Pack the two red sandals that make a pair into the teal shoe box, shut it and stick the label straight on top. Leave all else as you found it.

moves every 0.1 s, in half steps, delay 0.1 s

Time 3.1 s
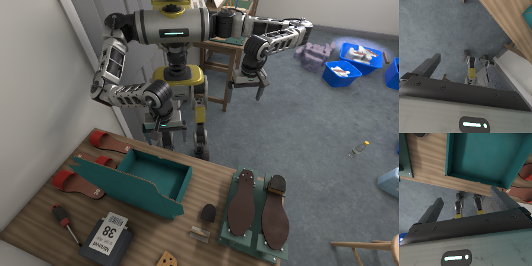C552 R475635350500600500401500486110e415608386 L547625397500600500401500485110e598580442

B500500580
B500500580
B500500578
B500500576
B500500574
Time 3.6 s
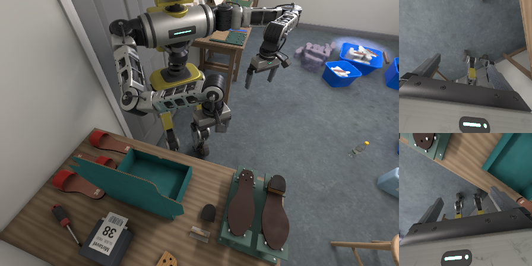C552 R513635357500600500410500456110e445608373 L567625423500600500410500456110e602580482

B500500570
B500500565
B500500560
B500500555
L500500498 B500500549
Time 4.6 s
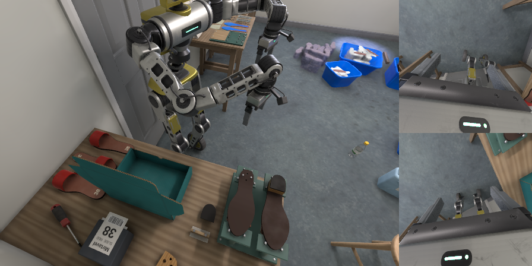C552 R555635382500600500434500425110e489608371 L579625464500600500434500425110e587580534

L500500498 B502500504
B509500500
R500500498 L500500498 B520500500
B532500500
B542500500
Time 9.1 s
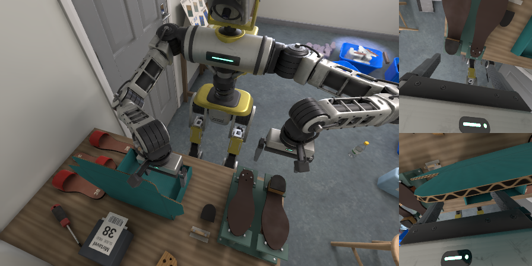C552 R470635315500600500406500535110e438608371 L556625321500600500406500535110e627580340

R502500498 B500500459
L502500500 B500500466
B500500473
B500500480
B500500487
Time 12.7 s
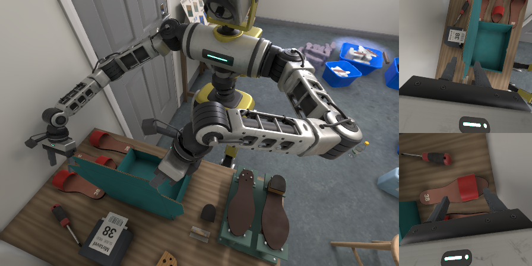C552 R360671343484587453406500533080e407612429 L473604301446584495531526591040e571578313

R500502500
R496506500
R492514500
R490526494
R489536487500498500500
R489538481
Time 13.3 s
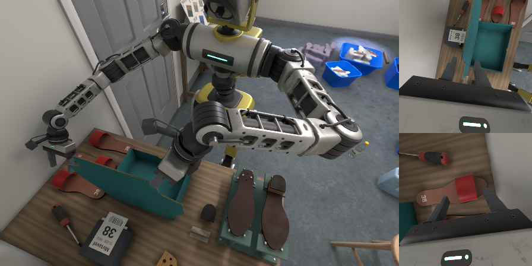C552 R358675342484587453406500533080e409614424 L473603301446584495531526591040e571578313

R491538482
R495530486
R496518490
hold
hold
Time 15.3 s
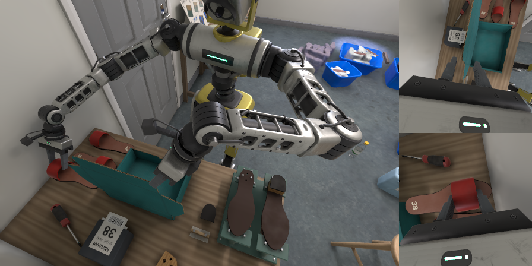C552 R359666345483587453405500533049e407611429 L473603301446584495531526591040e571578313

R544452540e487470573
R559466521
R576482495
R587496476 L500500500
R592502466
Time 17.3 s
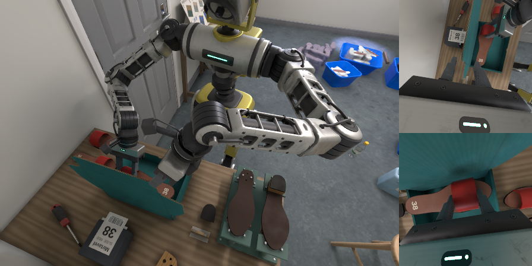C552 R432659329484587453406500533049e413620421 L473603301446584495531526591040e571578313

R500500500
R498506498
R498516494
R497528488
R495540486
R497550486
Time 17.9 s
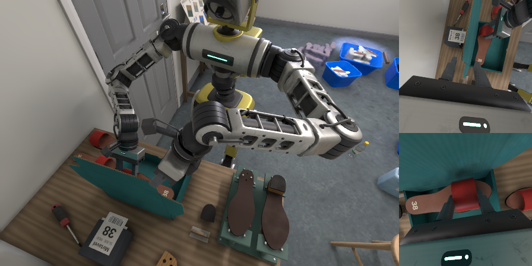C552 R431663328484587453406500533049e414621420 L473603301446584495531526591040e571578313

R497556488
R498554494
R500548498
R500538500
R500526500
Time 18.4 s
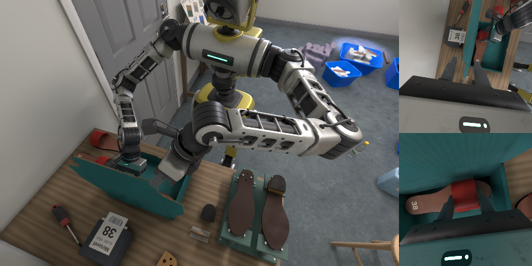C552 R430678325484587453406500533049e418626420 L473603301446584495531526591040e571578313

R500516500
R500508500e498498498
hold
hold
hold
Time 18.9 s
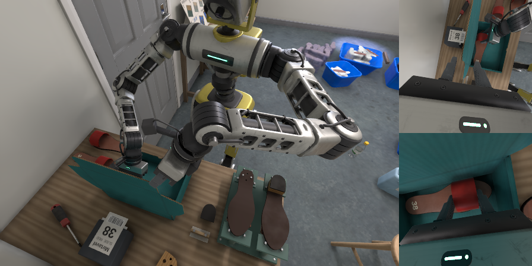C552 R430682325484587453406500533049e418627419 L473603301446584495531526591040e571578313

R500500500500500500528
hold
hold
hold
R502496504
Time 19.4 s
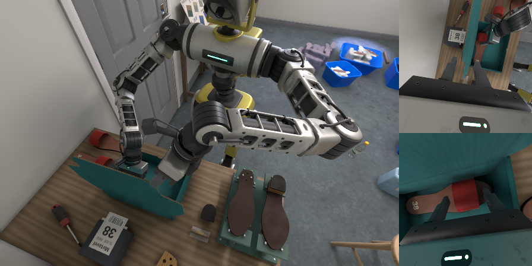C552 R430682325484587453406500533077e418627419 L473603301446584495531526591040e571578313

R504488508
R505474516
R509456524
R504444536
R498442546502500500500
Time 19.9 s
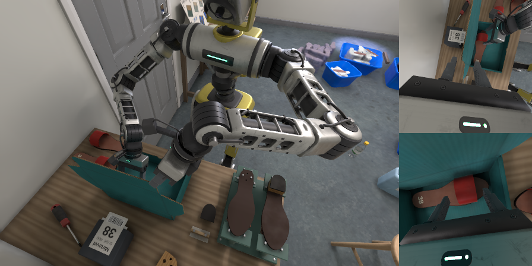C552 R432672331484587453406500533077e415624424 L473603301446584495531526591040e571578313

R484452557506500498500
R467468569508500496500
R451482578510500496500
R438494583514500495500e471452575
R434498585514500495500
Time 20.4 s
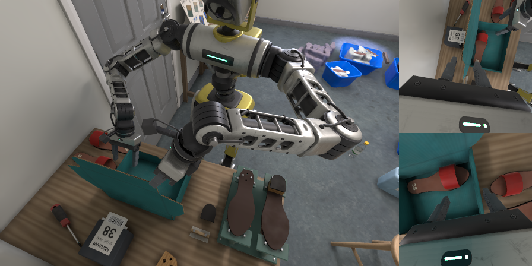C552 R423664348486590459406500533077e408617437 L473603301446584495531526591040e571578313

R432498587514500495500
R432498589514500495500
R432500587514500495500
R432500587514500497500
R432500587514500497500
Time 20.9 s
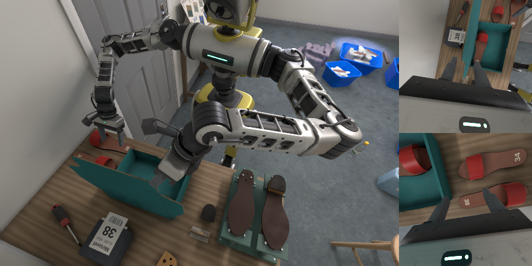C552 R404664372490595471406500533077e404603457 L473603301446584495531526591040e571578313

R428502581512500497500
R425508573510500496500
R423516559506500496500
R428522543504500498500
R443520530
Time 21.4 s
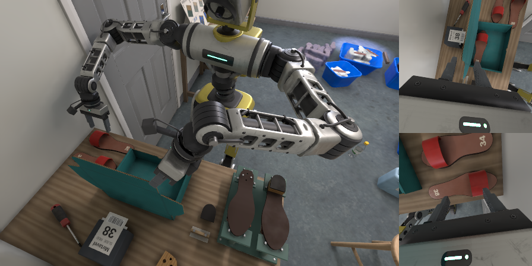C552 R384666392493598480405500533077e405592469 L473603301446584495531526591040e571578313

R461516516
R478510509
hold
hold
hold
R498506498
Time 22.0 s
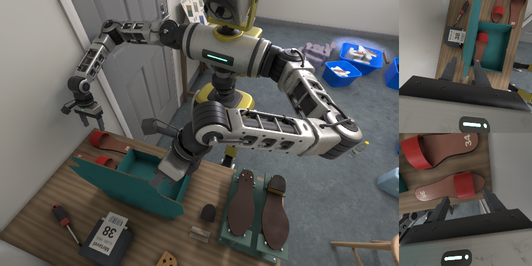C552 R376669395493598480405500533077e405592469 L473603301446584495531526591040e571578313

R498516496
R496530496
R494540494
R494544494
R496542494
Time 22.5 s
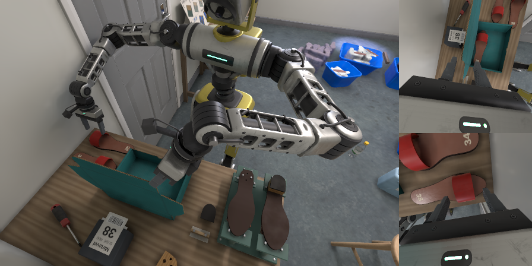C552 R375675394493598480405500533077e405596467 L473603301446584495531526591040e571578313

R498532496
R498520496
R498510498
hold
hold
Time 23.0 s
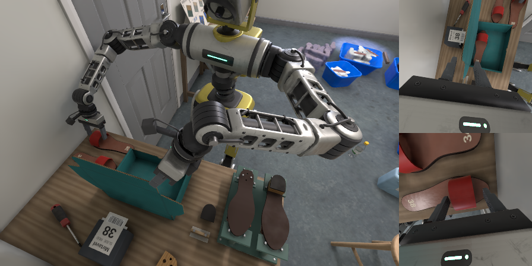C552 R374683393493598480405500533077e405600464 L473603301446584495531526591040e571578313

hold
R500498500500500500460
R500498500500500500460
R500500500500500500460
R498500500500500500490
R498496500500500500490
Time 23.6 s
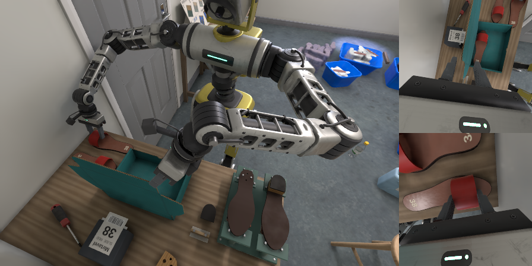C552 R375683393493598480405500533049e405600464 L473603301446584495531526591040e571578313

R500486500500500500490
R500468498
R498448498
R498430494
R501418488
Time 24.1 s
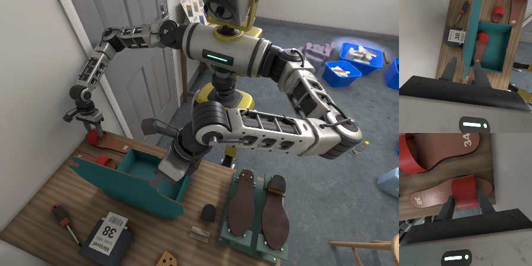C552 R374676393493598481405500533051e405597465 L473603301446584495531526591040e571578313

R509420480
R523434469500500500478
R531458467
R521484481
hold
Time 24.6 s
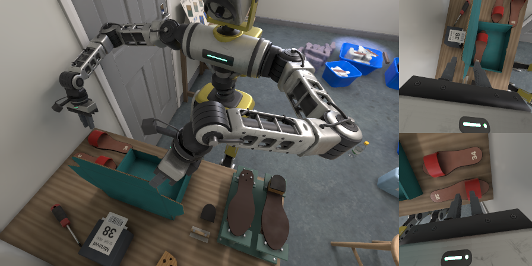C552 R378658386493598480405500533020e404594465 L473603301446584495531526591040e571578313

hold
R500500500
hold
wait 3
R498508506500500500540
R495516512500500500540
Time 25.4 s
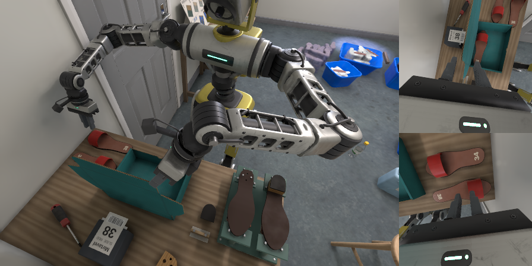C552 R379657386493598480405500533021e404594465 L473603301446584495531526591040e571578313

R489528520500500500540
R485540525500500500520
R485552529
R485556529
R487556519
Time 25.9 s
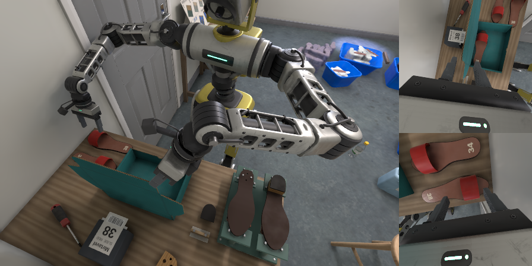C552 R376668392493598480405500533080e405594467 L473603301446584495531526591040e571578313

R490554508
R494550498
R496540494
R498528496
R498518498
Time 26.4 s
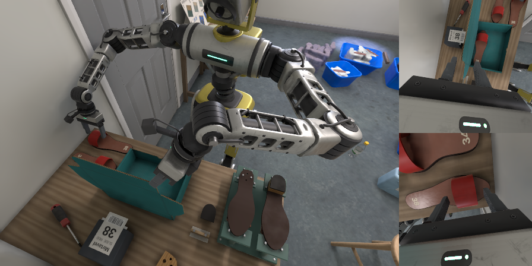C552 R374681393493598480405500533080e405599465 L473603301446584495531526591040e571578313

R500508498
hold
hold
R500500500500500500460
R500500500500500500460
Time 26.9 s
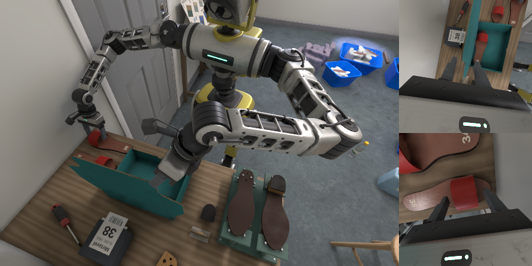C552 R374683393493598480405500533077e405601464 L473603301446584495531526591040e571578313

R500500500500500500460
R498500500500500500490
R498500500500500500490
R500500500500500500490
R500494500
R500486500
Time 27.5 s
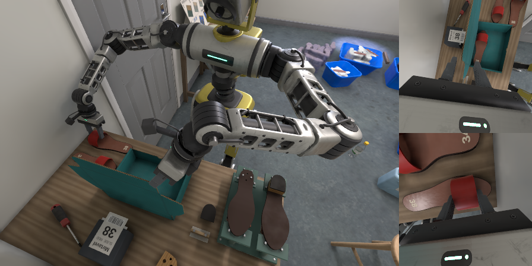C552 R374683393493598481405500532049e405601464 L473603301446584495531526591040e571578313

R500468498
R500448496
R498430494
R501416488
R509418480
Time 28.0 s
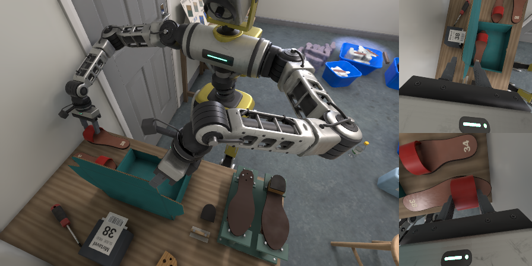C552 R373670392493598481405500532049e405596466 L473603301446584495531526591040e571578313

R523432469
R546454458
R566476449
R581492443
R589500442
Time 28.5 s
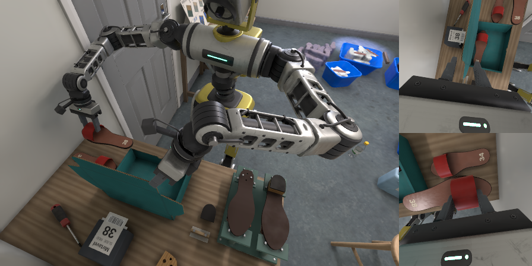C552 R385656381493598481405499533049e404596463 L473603301446584495531526591040e571578313

R591506442e496532452
R591506440498500498500e498534444
R593504440e503538436
R593504442e507540430
R593504442e511538424
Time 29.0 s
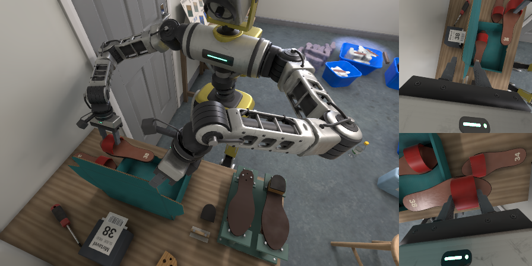C552 R411658365493598480406500533049e404606449 L473603301446584495531526591040e571578313

R591504442
R585502444
R576504451
R560502463
R539502476
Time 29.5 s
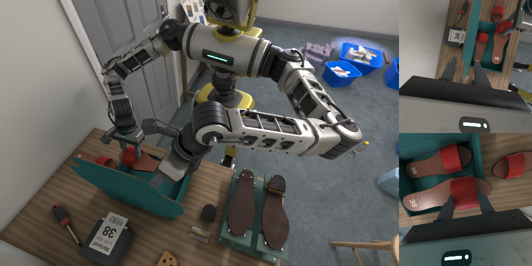C552 R435659349493598480406500533049e410617425 L473603301446584495531526591040e571578313

R521500485
R508500494
hold
hold
R500506502 L498504500
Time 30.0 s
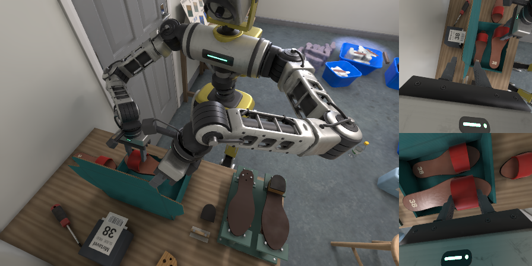C552 R438659347493598480406500533049e411617423 L473603301446584495531526591040e571578313

R500516502 L494510500
R500530502 L490518502
R502542500 L486524501
R502552500 L482530503
R502556500 L478532503
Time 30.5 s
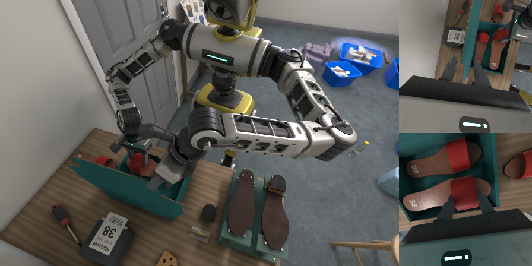C552 R438667348493598480405500533049e412620424 L470608301446584495531526591040e570580313

R500554502 L480530501
R500546502 L484526501
R500536500 L488518501500500502500
R502526500 L494512502
R502514500 L498506502
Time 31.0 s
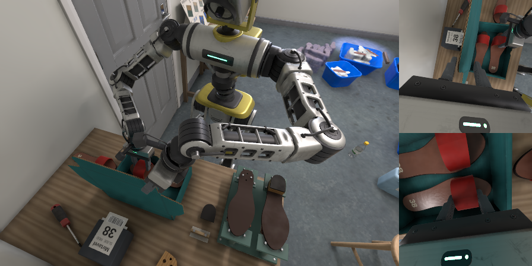C552 R438680348493598480405500533049e415625426 L466615302445584495531526591040e566583313

R500508500
L500500500
hold
R500498500500502500500
hold
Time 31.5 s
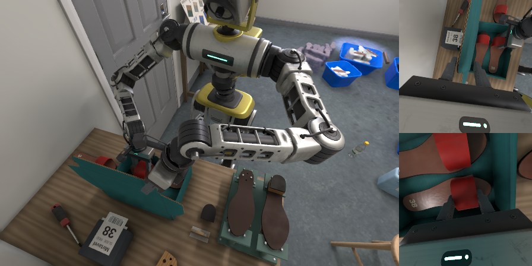C552 R438682348493598480406500533049e415625426 L466615302445584495531526591040e566584313

hold
R500502500 L500500500500500500460
R500504500
L500500502494500502500
L500502502488500503500
L500502502478500507500
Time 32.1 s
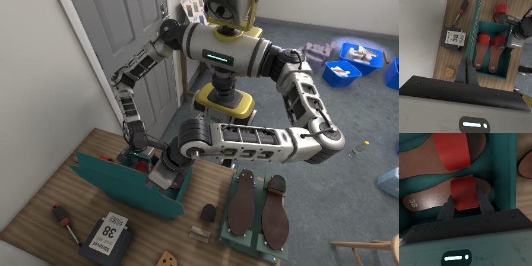C552 R438682348493598480406500534049e415626425 L466615302445583494531527591002e566584313

L502506504468500511500
L504508506459500514500
L504510508453500516500
L504512508451500516500
L504514506451500516500e518520501
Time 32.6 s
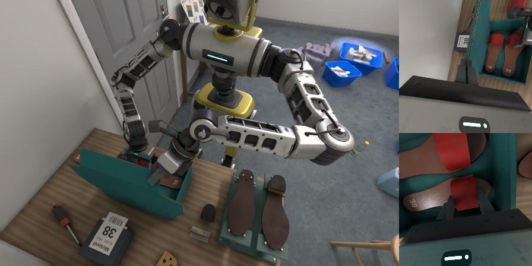C552 R438682348493598480406500533049e415626425 L467616304437571470527557578002e573586313

Re496496500 L502514506453500516500
L502516506453500516500
L502516504453500516500
L500516504455500516500
L500516502455500516500
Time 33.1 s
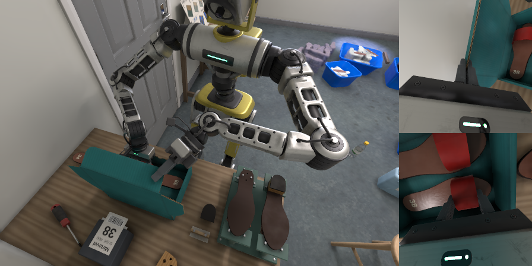C552 R438682348493598480406500533049e415625425 L467619307428539443515589543002e575595314

L500516502455500516500
L500518500455500516500
L500518498455500516500
L500518498455500516500e493536514
L498516496455500516500
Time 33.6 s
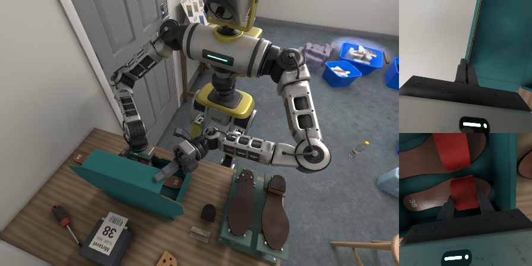C552 R438682348493598480406500533049e415625425 L468623307424495435498600495002e575611319

L498516494455500514500
L498516496455498514500
L500514496459498514500
L500512496465498513500
L500510494476498509500
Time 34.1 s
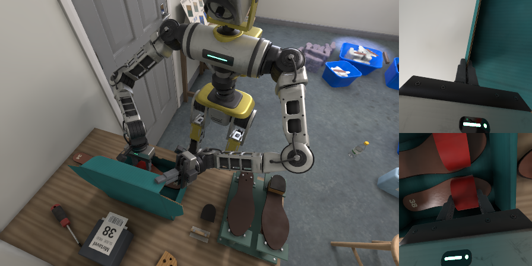C552 R438682348493598480406500533049e415625425 L467626307427461444485589457002e571618322

L500508496486498505500
hold
hold
L500504498500498500500
hold
R500500500
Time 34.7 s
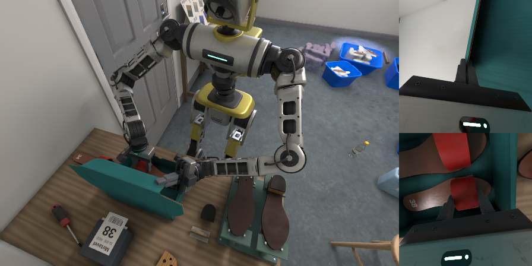C552 R438682348493598480406500533049e415625425 L467627306429450450481582446002e568620323

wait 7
R500500500500500500526 L500504496500500500534
hold
hold
L500502500502498500500
hold
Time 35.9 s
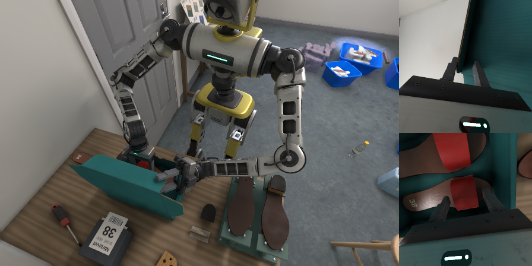C552 R438682348493598480406500533075e415625425 L467628306429450450481582446036e568620323

R500496500 L504500502504500498500
R502490502 L510500506508500496500
R502472506 L519500515518500495500
R504454510 L531500525532500491500
R502440510498498500500 L537500526542500492500
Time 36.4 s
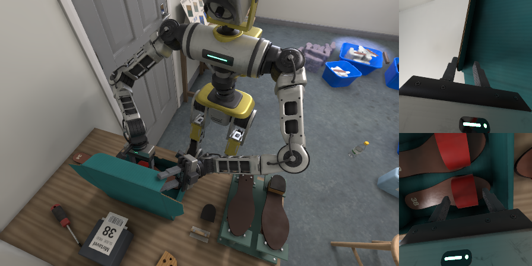C552 R438679349493598480406500533075e414624426 L469628308428456446483586453036e572620323

R494430510496498500500 L541498518550498498500
R480430501490494502500 L540498504558496508500e536492500
R462434490480490503500 L534498489561494519500
R443438482472488503500 L529496477563492527500
R429442475466484505500 L529498471565490531500
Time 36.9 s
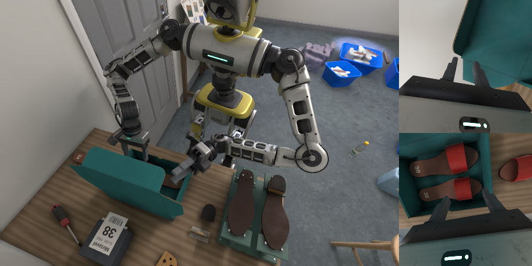C552 R434661349493595471404502529075e409617431 L480627311430486430480598500036e583618323

R421444471462482506500 L529498469565488533500
R419444468460482504500 L529498469565488533500e524490501
R421444469460482504500 L529498469565488531500e528482499
R421444471460482504500 L527498471565488531500e532482499
R421442471458482504500 L527500473565488531500
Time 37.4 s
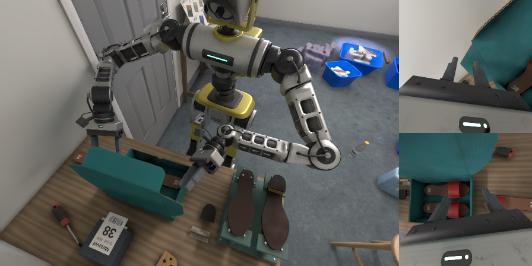C552 R413645341497579438401505511075e404608446 L488627303439513422450570551036e591617324

R421442473458482506500 L527500475565488533500
R427444475462484506500 L525500477561490531500
R437452477468486505500 L521498479553492526500
R453464482474490505500 L515498485541494520500
R468476489482492503500 L510500490528496511500
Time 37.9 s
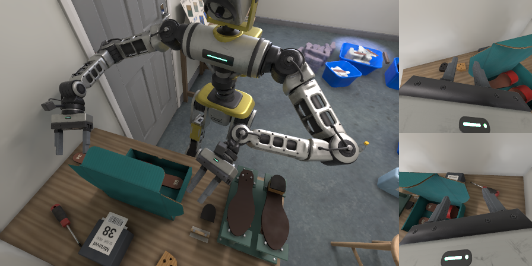C552 R393629334507551414400502494075e404606451 L495626296438539432430514571036e600612325

R482486495490496502500 L506500494514496507500
hold
hold
hold
hold
R500500500500500500460 L500500500500500500464
